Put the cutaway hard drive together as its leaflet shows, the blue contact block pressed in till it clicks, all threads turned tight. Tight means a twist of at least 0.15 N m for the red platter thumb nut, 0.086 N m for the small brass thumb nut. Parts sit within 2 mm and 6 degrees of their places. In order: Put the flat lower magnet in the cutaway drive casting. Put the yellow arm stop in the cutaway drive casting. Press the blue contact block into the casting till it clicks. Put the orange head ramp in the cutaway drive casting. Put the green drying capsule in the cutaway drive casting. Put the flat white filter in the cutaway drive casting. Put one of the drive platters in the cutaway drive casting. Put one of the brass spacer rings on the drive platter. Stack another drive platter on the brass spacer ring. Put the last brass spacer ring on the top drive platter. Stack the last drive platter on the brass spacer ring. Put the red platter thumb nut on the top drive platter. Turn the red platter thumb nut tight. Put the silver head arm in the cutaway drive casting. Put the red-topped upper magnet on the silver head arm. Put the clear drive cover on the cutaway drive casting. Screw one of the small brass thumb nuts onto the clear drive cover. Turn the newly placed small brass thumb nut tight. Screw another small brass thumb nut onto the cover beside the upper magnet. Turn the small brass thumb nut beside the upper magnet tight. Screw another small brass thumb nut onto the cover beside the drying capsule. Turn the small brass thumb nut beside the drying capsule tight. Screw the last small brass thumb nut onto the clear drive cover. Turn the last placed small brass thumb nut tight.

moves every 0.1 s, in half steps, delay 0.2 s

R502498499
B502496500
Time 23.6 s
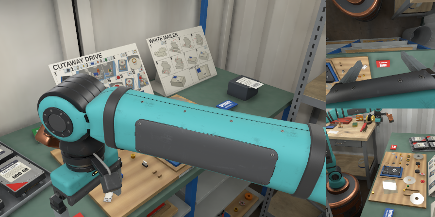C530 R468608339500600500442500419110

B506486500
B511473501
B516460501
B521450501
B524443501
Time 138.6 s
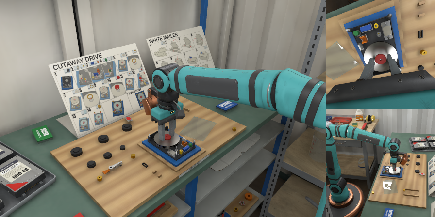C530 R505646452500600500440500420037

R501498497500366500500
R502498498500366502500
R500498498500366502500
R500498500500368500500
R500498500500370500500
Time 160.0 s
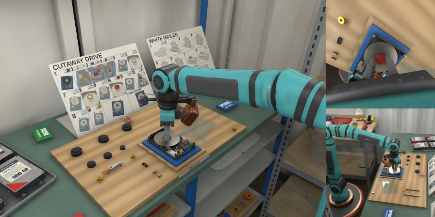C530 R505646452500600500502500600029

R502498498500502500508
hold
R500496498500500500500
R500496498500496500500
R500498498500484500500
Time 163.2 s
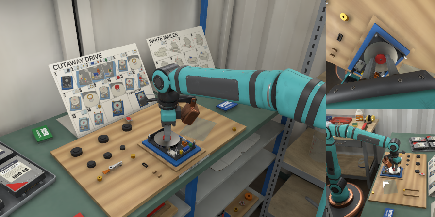C530 R505646452499600500494500600030

hold
R496488496500498502500
R489472489500494502500
R467464474500484500500
R439470454500472500500
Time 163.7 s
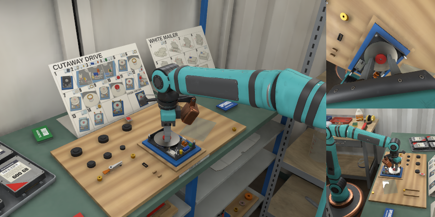C530 R504645451500600500493500600037

R414484436500464500494
R400494425500458500500
R396502421500456500494
R396506420500454500500
R394506420499454502500
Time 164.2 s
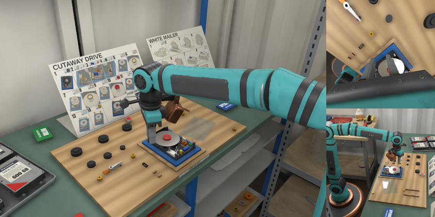C530 R486641438501600500467500594025

R395504420499454502500
R399510425499456502500
R408516432499460502500
R431524448499470502500
R460528470499482502500
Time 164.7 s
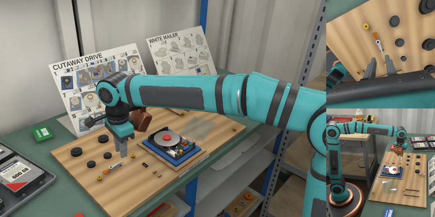C530 R463644421500600501437500577025

R485524487
R499516499
hold
hold
hold
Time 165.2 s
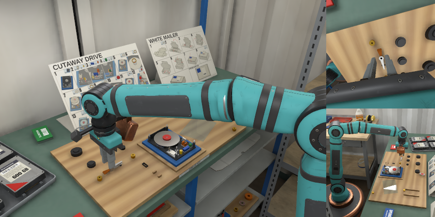C530 R458648417500600500431500572025

hold
hold
R503498500
R503500500
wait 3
R503508500
R501516499
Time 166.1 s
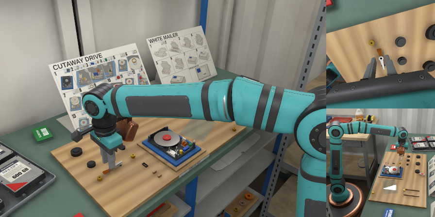C530 R458649417500600500431500572025

R501520499
R501516499
R501510499
hold
R500500500
